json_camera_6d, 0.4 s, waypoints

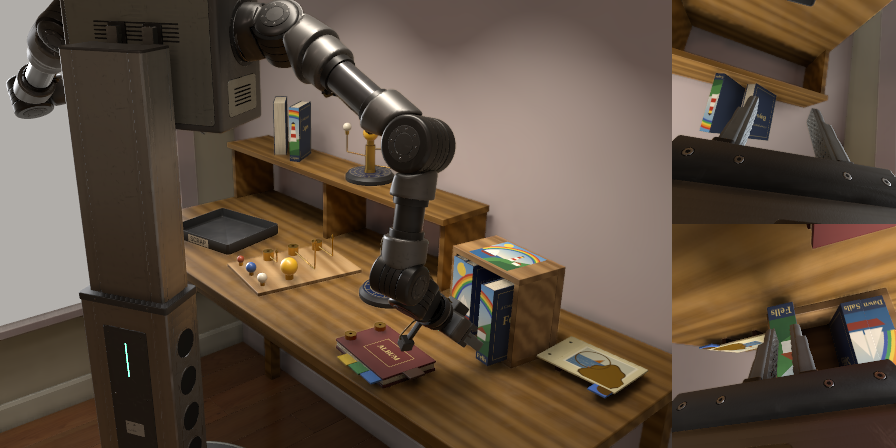R 274 236 1420, 63 51 59, -51 -30 81, 16. L -416 -284 2084, 48 39 78, -77 -23 59, 59. Base. Camera 788, 0 -94 -35
{"right": {"position": [0.274, 0.236, 1.420], "rotation": [-0.591, 0.804, -0.069, -0.506, -0.303, 0.808], "gripper": 0.016}, "left": {"position": [-0.416, -0.284, 2.084], "rotation": [-0.412, 0.890, -0.195, -0.773, -0.228, 0.592], "gripper": 0.059}, "base": [0.000, 0.000, 0.000]}

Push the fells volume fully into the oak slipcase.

{"right": {"position": [0.285, 0.234, 1.426], "rotation": [-0.591, 0.804, -0.069, -0.506, -0.303, 0.808], "gripper": 0.016}, "left": {"position": [-0.416, -0.284, 2.084], "rotation": [-0.412, 0.890, -0.196, -0.773, -0.228, 0.592], "gripper": 0.059}, "base": [0.000, 0.000, 0.000]}
